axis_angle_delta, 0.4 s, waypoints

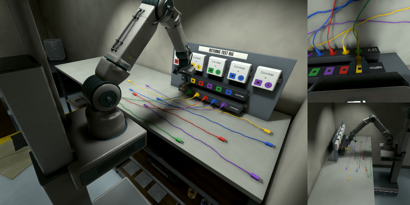R 683 44 142, 41 1 -91, -4 100 -1, 14. Base. Camera -162 -503 551, 60 62 -51, 72 -69 2

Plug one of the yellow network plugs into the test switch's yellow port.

position: 0.6 0.0 -0.5; rotation: 0.11 -0.94 -0.34 0.3; gripper: 0.0
base: 0.0 0.0 0.0
